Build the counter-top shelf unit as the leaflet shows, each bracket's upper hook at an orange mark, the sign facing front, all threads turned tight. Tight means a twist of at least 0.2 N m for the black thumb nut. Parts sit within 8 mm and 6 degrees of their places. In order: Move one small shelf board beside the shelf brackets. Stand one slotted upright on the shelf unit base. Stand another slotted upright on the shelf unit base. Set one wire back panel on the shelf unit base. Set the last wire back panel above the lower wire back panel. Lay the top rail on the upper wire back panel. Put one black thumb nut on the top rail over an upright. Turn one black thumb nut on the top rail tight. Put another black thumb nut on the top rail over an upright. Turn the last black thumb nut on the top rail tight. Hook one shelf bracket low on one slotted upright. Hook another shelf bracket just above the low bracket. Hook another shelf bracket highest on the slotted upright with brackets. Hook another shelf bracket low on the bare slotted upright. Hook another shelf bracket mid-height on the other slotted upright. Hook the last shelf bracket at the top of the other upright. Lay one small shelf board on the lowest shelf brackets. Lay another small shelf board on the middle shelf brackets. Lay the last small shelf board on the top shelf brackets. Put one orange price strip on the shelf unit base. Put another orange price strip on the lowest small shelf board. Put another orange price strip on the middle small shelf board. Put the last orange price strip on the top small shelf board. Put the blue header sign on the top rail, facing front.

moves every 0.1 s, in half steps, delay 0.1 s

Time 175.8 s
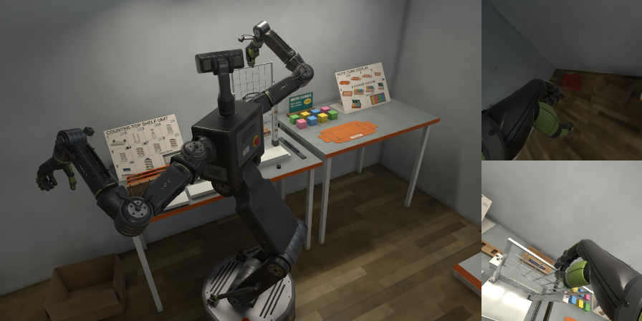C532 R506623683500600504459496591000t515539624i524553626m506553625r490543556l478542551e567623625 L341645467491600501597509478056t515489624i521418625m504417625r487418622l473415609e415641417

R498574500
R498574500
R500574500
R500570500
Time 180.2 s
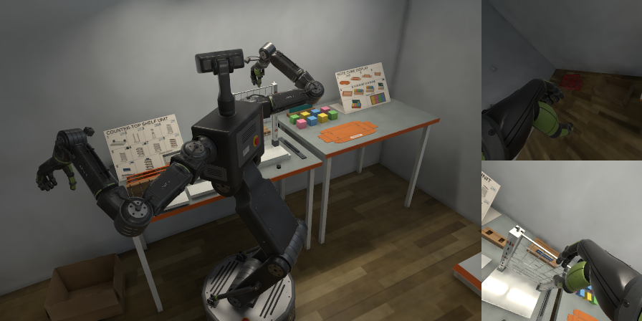C532 R512641670500600505459495591022t515528624i524566626m506566625r490541566l478539559e575636612 L341645467491600501597509478056t515489624i521418625m504417625r487418622l473415609e415641417

hold
hold
hold
B499499500
B495495499
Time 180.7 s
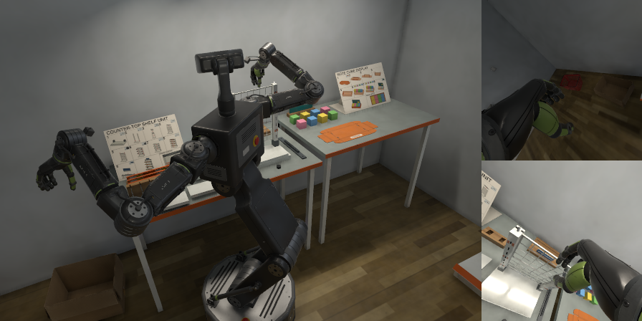C532 R512641671500600505459496591022t515528624i524566626m506566625r490541566l478539559e575636612 L341645467491600501597509478056t515489624i521418625m504417625r487418622l473415609e416641417

B488490497
B481484495
B475478494
B469473493
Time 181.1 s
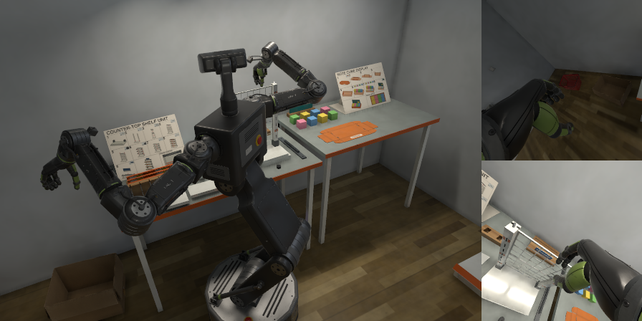C532 R519641672501600505460496592022t515528624i524566626m506566625r490541566l478539559e585636613 L347646470492600501597508477056t515489624i521418625m504417625r487418622l473415609e423641420

B464469491
B460465490
B456461489
B452459489
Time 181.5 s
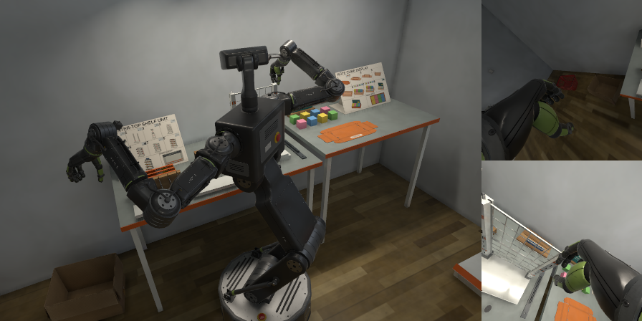C532 R545641676500600505463496593022t515528624i524566626m506566625r490541566l478539559e610636615 L367646478492600502596509474056t515489624i521418625m504417625r487418622l473415609e442641427

B449457488
B447455487
B446454487
B447454487
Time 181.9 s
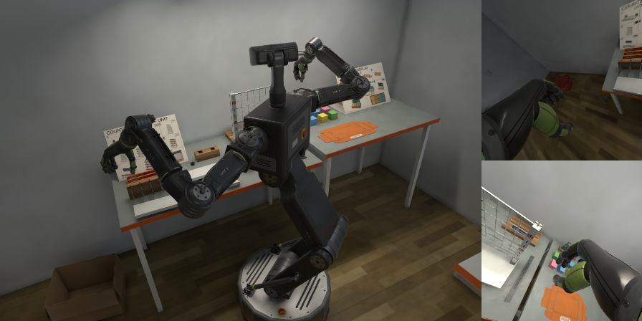C532 R584641680500600505467496594022t515528624i524566626m506566625r490541566l478539559e642636617 L397645490492600502595509470056t515489624i521418625m504417625r487418622l473415609e468641435

B448454487
B449456487
B451458488
B454461489
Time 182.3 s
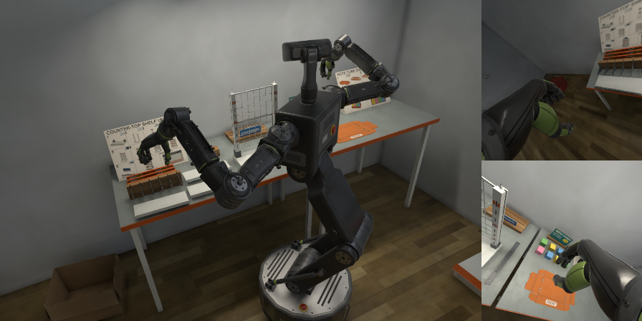C532 R618641683500600504470496595022t515528624i524566626m506566625r490541566l478539559e674636617 L425645500491600502594509467056t515489624i521418625m504417625r487418622l473415609e492641442

B458464490
B463468491
B469473493
R492498500 B475478494
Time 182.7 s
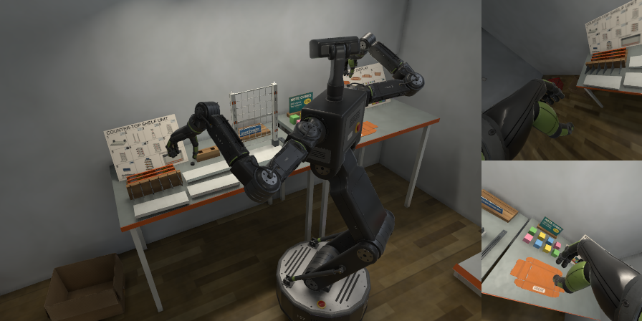C532 R644641684500600504473496596022t515528624i524566626m506566625r490541566l478539559e697636617 L445645507491600502593509464056t515489624i521418625m504417625r487418622l473415609e511641447

B480483495
B486488497
B493494498
hold
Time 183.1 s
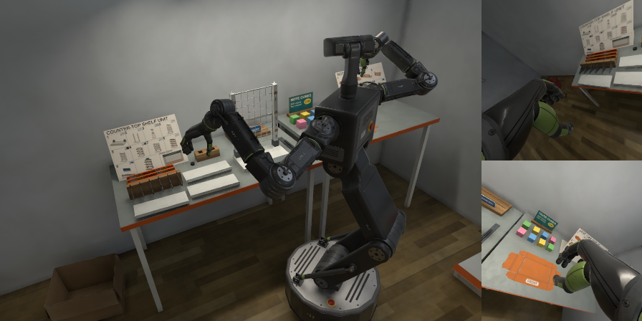C532 R653641684500600504474496596022t515528624i524566626m506566625r490541566l478539559e706636616 L453645509491600502592509463056t515489624i521418625m504417625r487418622l473415609e518641448

hold
hold
hold
hold
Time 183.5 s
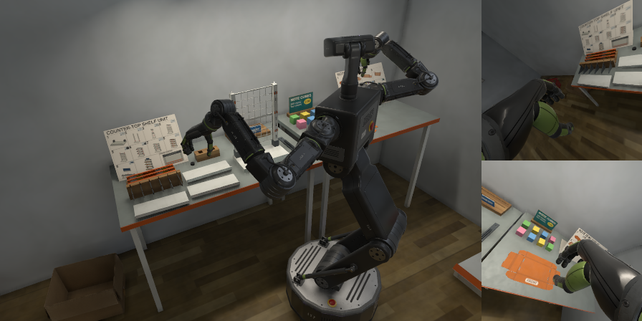C532 R652641683501600505474496596022t515528624i524566626m506566625r490541566l478539559e706636616 L452646509492600503592509463056t515489624i521418625m504417625r487418622l473415609e518641448

hold
hold
hold
hold
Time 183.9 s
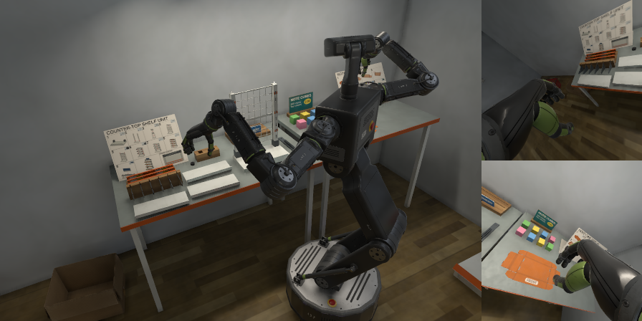C532 R653641683501600505474496596022t515528624i524566626m506566625r490541566l478539559e706636616 L453645509492600503592509463056t515489624i521418625m504417625r487418622l473415609e518641448

R498502502 L498504502
R498514502e500514500 L498512502e500514500
R500528502e500528500 L500526502e500528500
R500538502e500540500 L500538502e500538500
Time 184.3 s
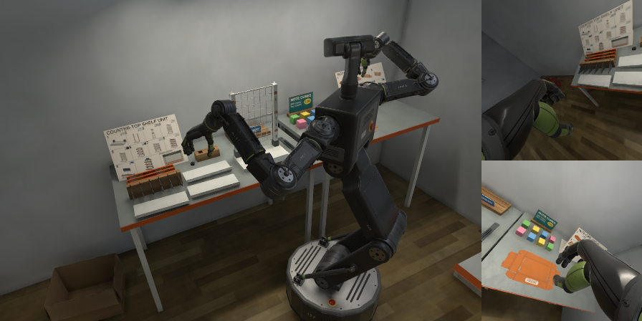C532 R653643683501600505474496596022t515528624i524566626m506566625r490541566l478539559e706639616 L452648509492600503592509463056t515489624i521418625m504417625r487418622l473415609e518644448

R500548502e500544496 L498548502e504542498
R498552502e500548496 L498552502e504546498
R498548502e500548498 L498548502e502546498
R498542502e500544502 L498544502e500546500
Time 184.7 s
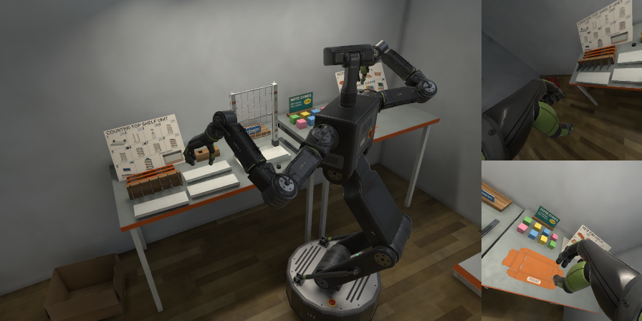C532 R653655683501600505474496596022t515528624i524566626m506566625r490541566l478539559e706649615 L452659509491600503592509463056t515489624i521418625m504417625r487418622l473415609e519654447

R498540502e500542502 L498542502e500544500
R498540502e500540500 L498540502e500540500
R498536502e500536500 L498536502e500538500
R498532502e500534500 L498532502e500536500
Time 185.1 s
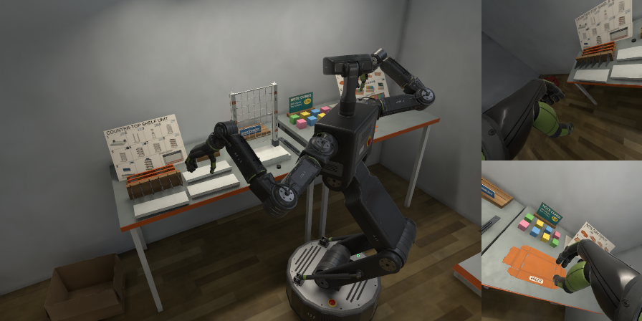C532 R653664683501600505474496596022t515528624i524566626m506566625r490541566l478539559e706658615 L452668509492600503592509463056t515489624i521418625m504417625r487418622l473415609e519663448

R498534502e500534500 L498534502e500534500
R498532502e500534500 L500532502e500534500
R498532502e500534500 L500532502e500534500
R498534502e500534498 L498534502e500534500
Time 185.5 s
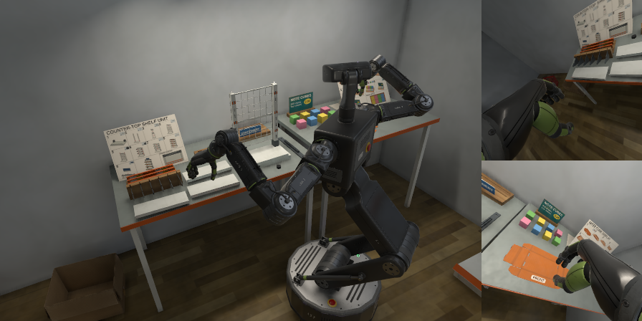C532 R653670683501600505474496596022t515528624i524566626m506566625r490541566l478539559e706665615 L452674509492600503592509463056t515489624i521418625m504417625r487418622l473415609e519670448

R498534502e500536498 L498534502e500536500
R500526502e500534504 L498526502e496538504
R500514502e500522504 L498514502e494526502
hold
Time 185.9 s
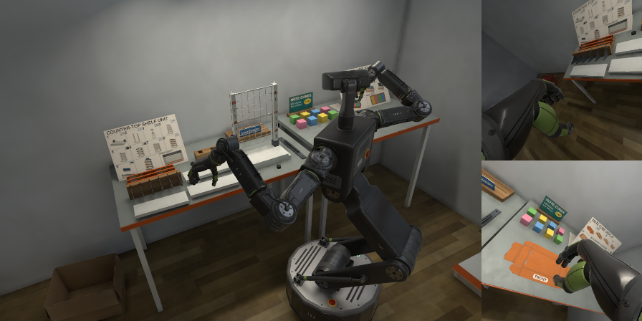C532 R653676683501600505474496596022t515528624i524566626m506566625r490541566l478539559e706672616 L452681509492600503592509463056t515489624i521418625m504417625r487418622l473415609e518677448

hold
hold
hold
R496502502500498500500t500499500i500501500m500501500
R482512503500490500500
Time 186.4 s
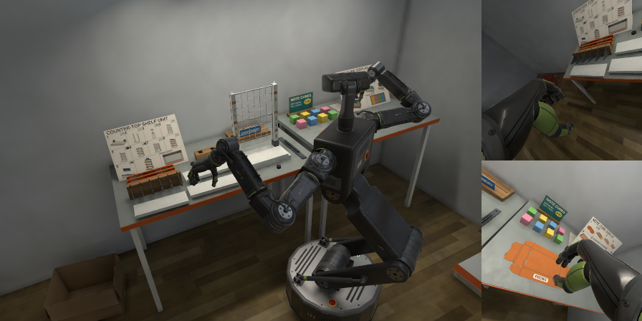C532 R653677683501600505474496596022t515528624i524566626m506566625r490541566l478539559e706672616 L452681509492600503592509463056t515489624i521418625m504417625r487418622l473415609e518677448

R464526505500482500500
R446538508500472500500
R436546510500466502500
R430552510500462502500
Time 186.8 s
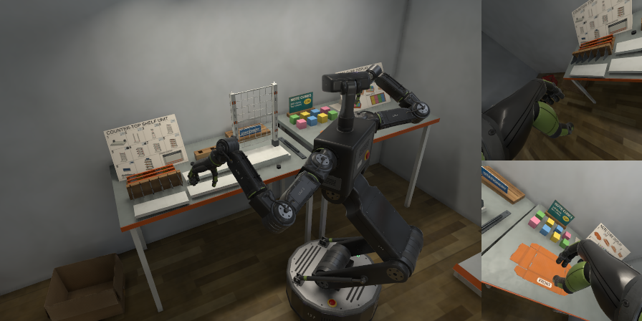C532 R644683684500600505459496591024t515527624i524567626m506567625r490541566l478539559e705675620 L452681509492600503592509463056t515489624i521418625m504417625r487418622l473415609e518677448

R430552510500462502500
R430552510500462502500
R430552510500462502500
R430550508500462502500e483512543
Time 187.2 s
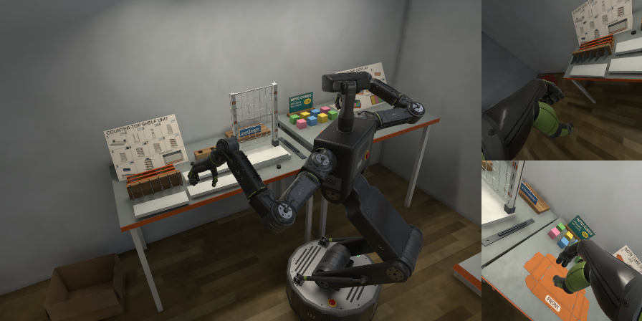C532 R629694686498600504435495576024t515527624i524567626m506567625r490541566l478539559e703677628 L452681509492600503592509463056t515489624i521418625m504417625r487418622l473415609e518677448

R430550508500462502500
R430550510500462502500
R430552510500462502500
R430552510500462502500
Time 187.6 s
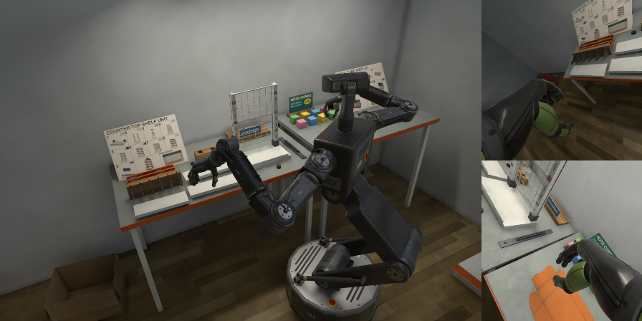C532 R614705688496600503416495554024t515527624i524567626m506567625r490541566l478539560e698678638 L452681509492600503592509463056t515489624i521418625m504417625r487418622l473415609e518677448

R430552510500462502500
R430552510500462502500
R430552510500462502500
R430550510500464502500
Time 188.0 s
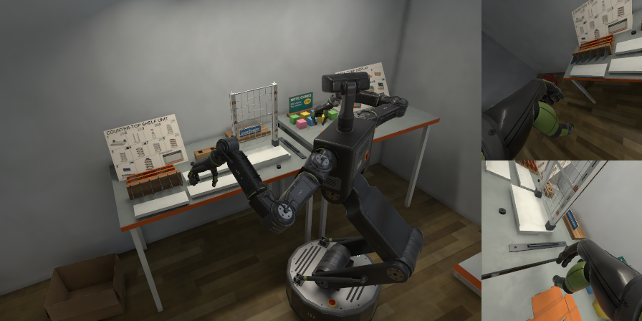C532 R596718689494600501403494524024t515527624i524567626m506567625r490541566l478539560e690677651 L452681509492600503592509463056t515489624i521418625m504417625r487418622l473415609e518677448

R430550510500464502500
R432552510500462502500
R434554510502462502500
R434554510502462502500 L500500500
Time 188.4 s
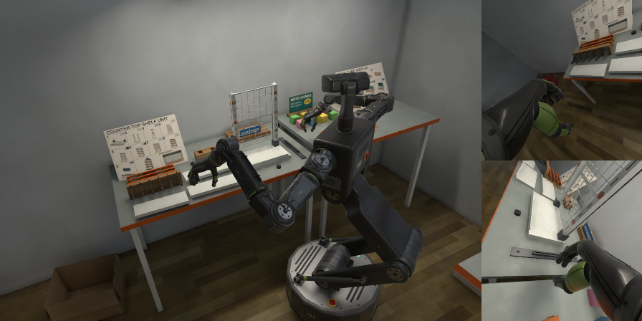C532 R581730691493600499400493496024t515527624i524567626m506567625r490541566l478539560e677677664 L452681509492600503592509463056t515489624i521418625m504417625r487418622l473415609e518677448

R434554510500462502500
R436552510500462502500
R440550510500464502500
R450542508500472502500
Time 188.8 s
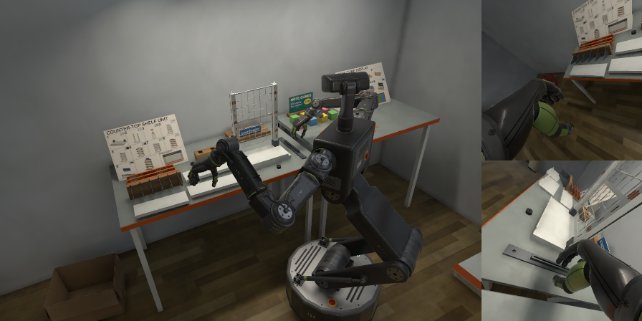C532 R569740693493600497404492471024t515527624i524567626m506567625r490541566l478539560e659679675 L452681509492600503592509463056t515489624i521418625m504417625r487418622l473415609e518677448

R464530505502480502500
R482514501502490502500
hold
R502498500500500500500
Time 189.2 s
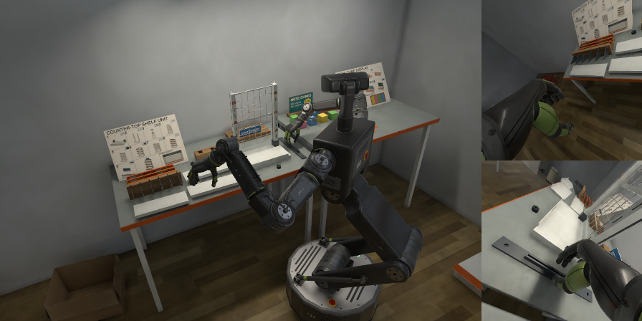C532 R562746694492600496409491460024t515527624i524567626m506567625r490541566l478539560e652681677 L452681509492600502592509463056t515489624i521418625m504417625r487418622l473415609e518677448

hold
hold
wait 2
R502498502
R504496502
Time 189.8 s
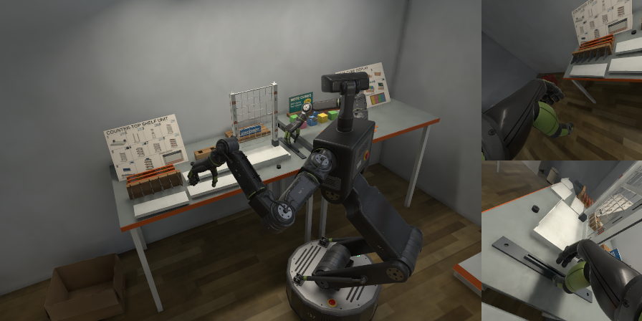C532 R562746694492600496409491460024t515527624i524567626m506567625r490541566l478539560e652681677 L452681509492600503592509463056t515489624i521418625m504417625r487418622l473415609e518677448

hold
hold
hold
R496514500e492494504
R492526502502500502500e488502504
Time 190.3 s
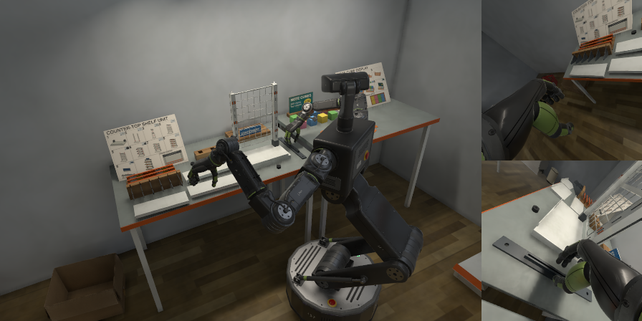C532 R562747694492600496409491460024t515527624i524567626m506567625r490541566l478539560e652680678 L452681509492600502592509463056t515489624i521418625m504417625r487418622l473415609e518677448

R492528504e488508504
R498524502
R502514498
hold
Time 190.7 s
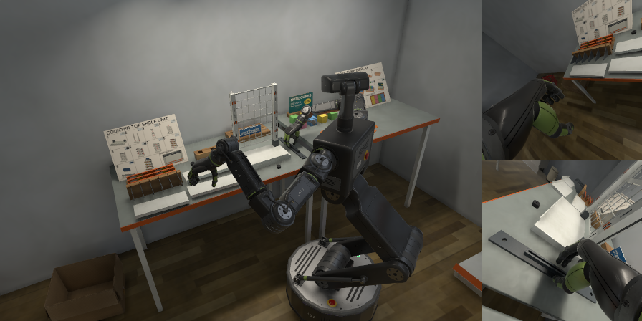C532 R561752694491600497409491460024t515527624i524567626m506567625r490541566l478539560e650681678 L452681509492600502592509463056t515489624i521418625m504417625r487418622l473415609e518678448

R500498500
Rt500505500i500494500m500495500
hold
Ri500494500
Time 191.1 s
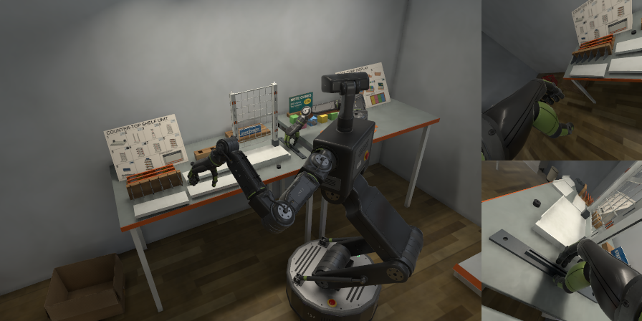C532 R561752694491600497409491460016t515531624i524562626m506563625r490541566l478539560e650681678 L452681509492600503592509463056t515489624i521418625m504417625r487418622l473415609e518678448

Rt500504500i500494500m500495500
Rt500504500i500494500m500495500
Rt500504500i500496500m500495500
Rt500499500i500500499m500495500
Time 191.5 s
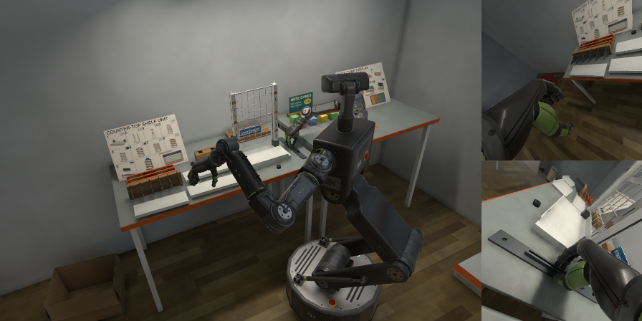C532 R561751694491600497409491460009t515533625i524558626m507558626r490541566l478539560e650681678 L452681509492600503592509463056t515489624i521418625m504417625r487418622l473415609e518678448

Rt500502499i499496499m500499499
Rt501507498i499494498m500498498r500500499l501500499
Rt501513496i499493498m499497497r500500497l501500497
Rt501513496m499496498
Rr500500497
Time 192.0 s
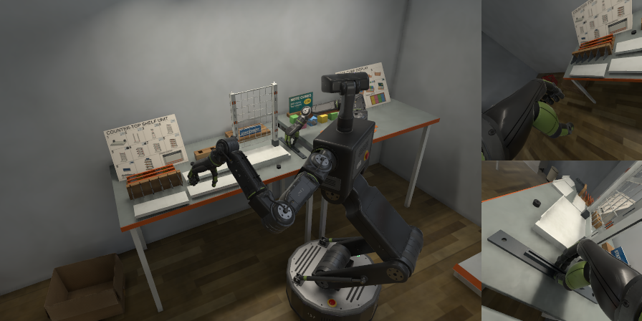C532 R561752694491600497409491460008t515534624i524556626m506557624r490541564l479539557e650681678 L452681509492600503592509463056t515489624i521418625m504417625r487418622l473415609e518678448

R500496500i498493498r500500497l501501497
R500486500
R500472500r500500497
R500466500r500500497l500500498
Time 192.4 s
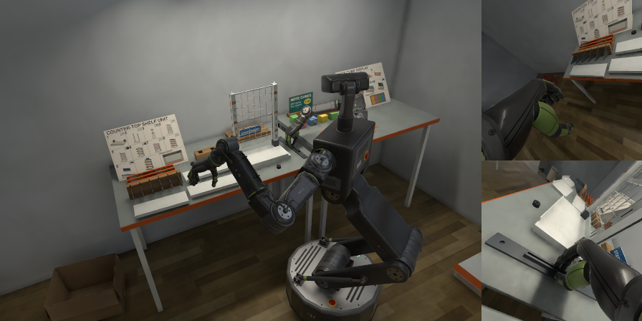C532 R561749695491600497409491460007t514534624i524556626m506558625r490541561l479540554e651681678 L452681509492600502592509463056t515489624i521418625m504417625r487418622l473415609e518678448

R500464498
R500464500
R500464500t502511497r500501498l500501498
R500464498498502500500
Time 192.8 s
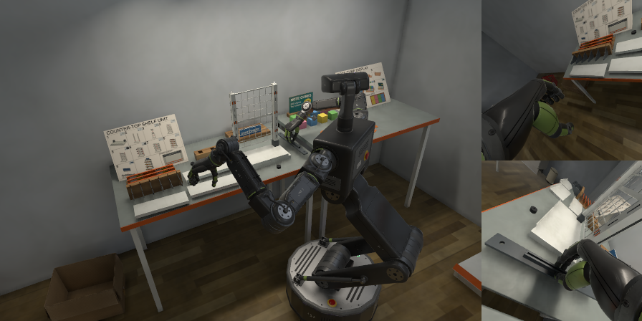C532 R561742694491600497409491460007t514534624i524556626m506558625r490541558l479540553e652679677 L452681509492600502592509463056t515489624i521418625m504417625r487418622l473415609e518678448

R500458494498504500500
R499440480500512500500r500501498l500501499
R493422464500522500500
R488410454500530500500
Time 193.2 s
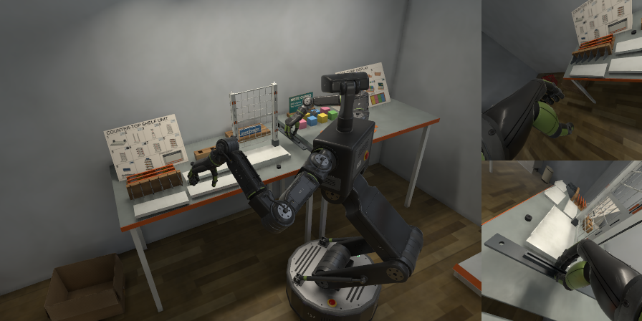C532 R560727689491600498405491471007t514534624i524556626m506558625r490542556l478541551e657677676 L452681509492600502592509463056t515489624i521418625m504417625r487418622l473415609e518678448

R482404451500534500500
R476400453500536500500
R472402455500536500500e492474502
R467400457498536500500e478466507
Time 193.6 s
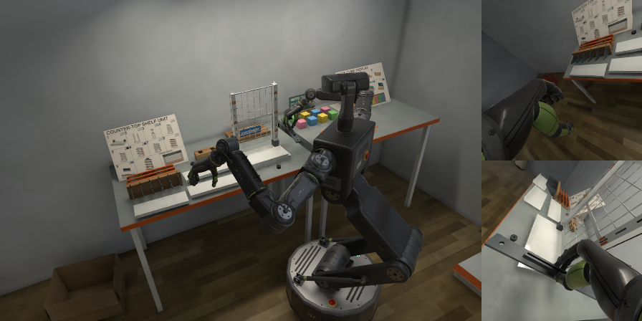C532 R556709680491600500401491493007t514534624i524556626m506558625r490542556l478541551e659672675 L452681509492600503592509463056t515489624i521418625m504417625r487418622l473415609e518677448

R467400461498536500500
R467400463500536500500
R465398465500538500500
R463398467498538500500
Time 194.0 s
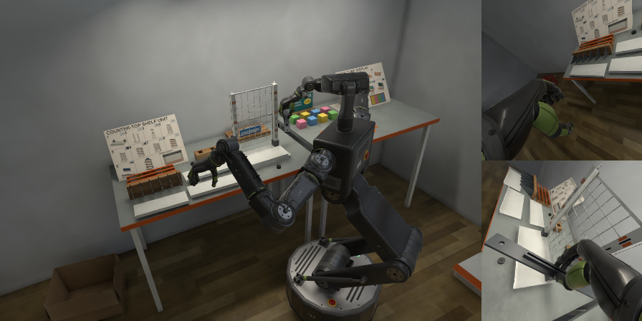C532 R549687672491600503403491520007t514534624i524556626m506558625r490542556l478541551e650664677 L452681509492600502592509463056t515489624i521418625m504417625r487418622l473415609e518677448

R461398471498538500500e430432502
R459400473500538500500e426422492
R457400475500538500500e423420483
R455404478500538500500e419422475
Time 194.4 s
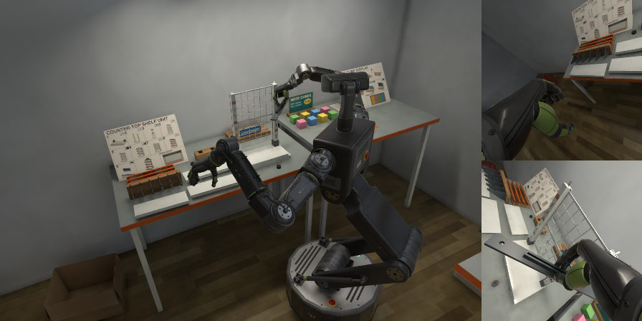C532 R539663665492600504414491550007t514534624i524556626m506558625r490542556l478541551e634648676 L452681509492600502592509463056t515489624i521418625m504417625r487418622l473415609e518678448

R450406484500538500500e419422465
R448410494500538500500
R444416504500538500500
R437428522500538500500
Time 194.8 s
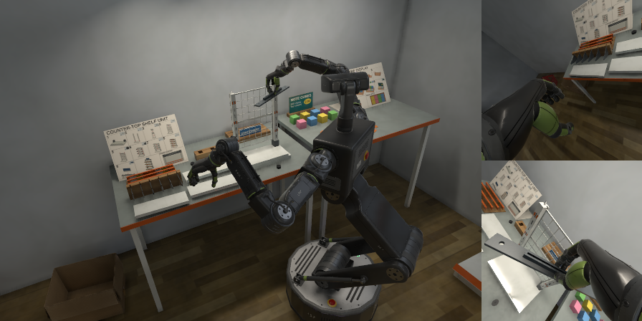C532 R528647664494600506429492570007t514534624i524556626m506558625r490542556l478541551e616633667 L452681509492600502593509463056t515489624i521418625m504417625r487418622l473415609e518677448

R433442542502538500500
R430462560502536500500
R432482570502534500500
R446496562502528500500
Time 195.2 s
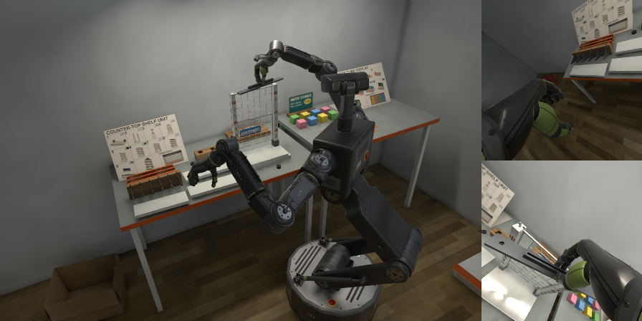C532 R511638676497600507453492588007t514534624i524556626m506558625r490542556l478541551e596627655 L452682509492600502592509463056t515489624i521418625m504417625r487418622l473415609e518677448

R462500547502520502500
R483500527502512502500
Rt503511497i499492497m500497499r499501500
hold
